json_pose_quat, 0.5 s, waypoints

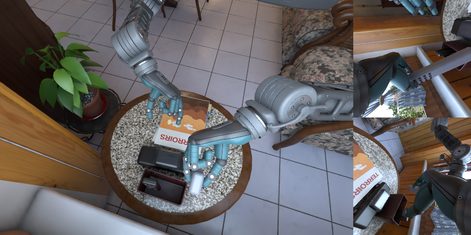R 489 -236 684, 62 7 -78, -6 100 4, 50, tips 15 3 124, 15 91 126, 6 44 74, -10 41 65. L 640 -105 768, 85 1 -52, -2 100 0, 9, tips 15 -31 124, 16 -65 125, 6 -45 63, -10 -43 55. Base. Camera 703 -138 1135, -44 -12 -89, -30 95 2
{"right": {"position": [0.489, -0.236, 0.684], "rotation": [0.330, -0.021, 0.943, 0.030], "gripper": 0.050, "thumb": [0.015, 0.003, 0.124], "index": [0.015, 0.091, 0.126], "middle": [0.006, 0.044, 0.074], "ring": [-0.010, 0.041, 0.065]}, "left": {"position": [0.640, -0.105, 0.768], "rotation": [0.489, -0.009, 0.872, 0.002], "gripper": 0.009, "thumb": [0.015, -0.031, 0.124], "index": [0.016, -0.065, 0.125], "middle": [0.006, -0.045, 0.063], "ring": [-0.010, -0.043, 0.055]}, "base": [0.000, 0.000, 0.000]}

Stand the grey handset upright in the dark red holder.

{"right": {"gripper": 0.049, "thumb": [0.014, 0.002, 0.124], "index": [0.015, 0.091, 0.125], "ring": [-0.010, 0.041, 0.066]}, "left": {"position": [0.657, -0.147, 0.753], "rotation": [0.622, -0.013, 0.783, -0.005], "gripper": 0.000, "thumb": [0.016, -0.045, 0.120], "index": [0.017, -0.051, 0.121], "middle": [0.006, -0.044, 0.063], "ring": [-0.010, -0.043, 0.056]}}
